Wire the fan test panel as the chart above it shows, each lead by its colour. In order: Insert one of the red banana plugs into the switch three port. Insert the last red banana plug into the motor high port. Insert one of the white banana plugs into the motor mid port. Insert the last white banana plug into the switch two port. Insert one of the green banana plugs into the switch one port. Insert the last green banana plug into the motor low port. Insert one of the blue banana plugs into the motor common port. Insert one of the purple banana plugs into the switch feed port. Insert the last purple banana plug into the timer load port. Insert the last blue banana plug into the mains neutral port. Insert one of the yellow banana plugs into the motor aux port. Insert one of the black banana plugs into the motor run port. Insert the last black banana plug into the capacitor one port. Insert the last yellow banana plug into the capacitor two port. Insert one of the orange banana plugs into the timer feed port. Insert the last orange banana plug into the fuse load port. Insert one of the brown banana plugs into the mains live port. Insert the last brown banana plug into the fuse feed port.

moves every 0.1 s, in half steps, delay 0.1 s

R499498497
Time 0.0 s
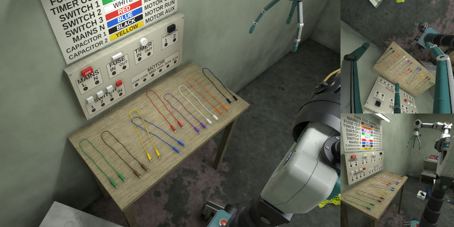C553 R602646452500600500437500422175t500404700i583548700m417548700e677575402

B502504497
B508515488
B516530476
B522543467
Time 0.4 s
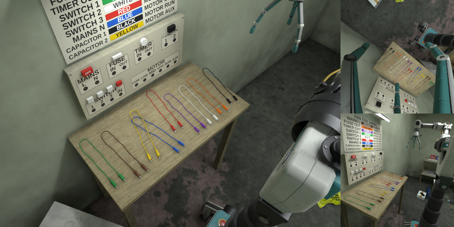C553 R603647451499600499434499425175t500404700i583548700m417548700e674575397

B526551462
B526551461
B524545465
B518533473
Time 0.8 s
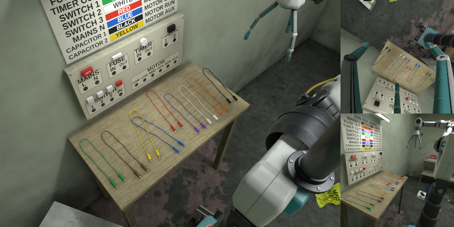C553 R594645437500600500428501431175t500404700i583548700m417548700e663574382

B511517485
hold
hold
R517504507
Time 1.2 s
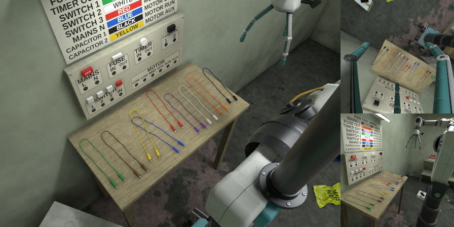C553 R592645435500600500425500434175t500404700i583548700m417548700e658576375

hold
hold
hold
hold
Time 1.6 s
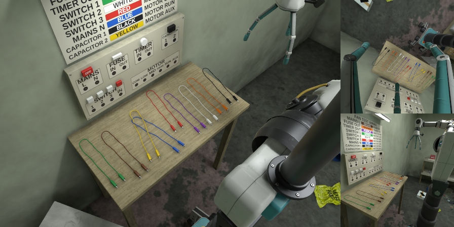C553 R594646436500600500425500434175t500404700i583548700m417548700e658575375

hold
hold
hold
hold
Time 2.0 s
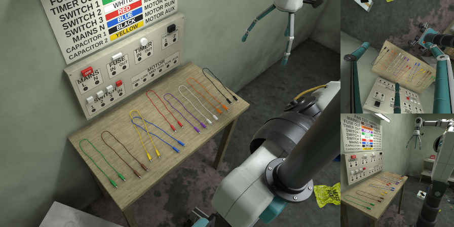C553 R592645435500600500425500434175t500404700i583548700m417548700e658575374

hold
hold
hold
R499504496e502508500
R499516496e498518498
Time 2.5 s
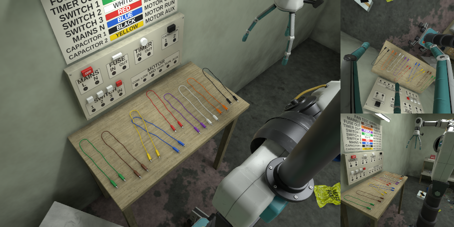C553 R593646436500600500425500434175t500404700i583548700m417548700e658575374

R498534498e496532497
R498550498e496546497
R498564498e498554500
R498564498e498556500
